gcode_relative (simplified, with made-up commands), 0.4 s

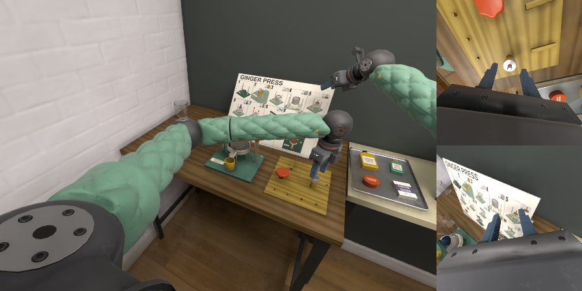R 1059 249 319, 47 65 -60, 81 -58 1, 39. L 803 141 82, 0 0 -100, 96 -29 0, 49. Base. Head 41 35. Camera 134 61 610, 61 53 -58, 65 -76 -1

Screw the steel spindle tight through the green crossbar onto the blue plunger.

T2 G91 G1 X0.6 Y0.4 Z-23.6 A0.3 B-0.3 C-0.7 S48.5
